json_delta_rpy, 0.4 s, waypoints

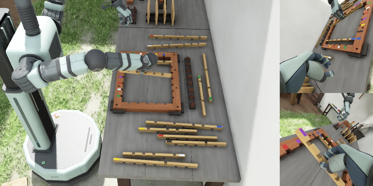R 537 63 90, -13 -2 -99, -9 100 -1, 6, tips 13 31 104, 20 50 104, 7 49 105, -9 36 47. L 426 404 151, 0 1 -100, -91 42 1, 17, tips 12 -25 104, 20 -54 105, 6 -54 105, -8 -34 55. Base. Camera 561 -1008 1160, -2 65 -76, 100 4 1

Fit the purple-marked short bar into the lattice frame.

{"right": {"position": {"x": 6.8, "y": 18.8, "z": -0.8}, "rotation": {"roll": -0.1, "pitch": -0.3, "yaw": -4.2}, "grip": 0.00, "thumb": {"thumb_x": 2.0, "thumb_y": 21.0, "thumb_z": -9.0}, "index": {"index_x": -1.1, "index_y": -9.0, "index_z": -3.0}, "middle": {"middle_x": -2.3, "middle_y": -12.3, "middle_z": -6.4}, "ring": {"ring_x": 0.0, "ring_y": 0.0, "ring_z": 0.2}}, "left": {"position": {"x": 0.1, "y": -0.3, "z": 0.0}, "thumb": {"thumb_x": 0.1, "thumb_y": 0.2, "thumb_z": 0.0}, "index": {"index_x": -0.1, "index_y": 0.7, "index_z": 0.0}, "middle": {"middle_x": 0.0, "middle_y": -0.1, "middle_z": 0.0}, "ring": {"ring_x": 0.0, "ring_y": 0.0, "ring_z": -0.6}}, "base": {"forward": 0.1, "left": 0.0, "turn_left": 0.0}}
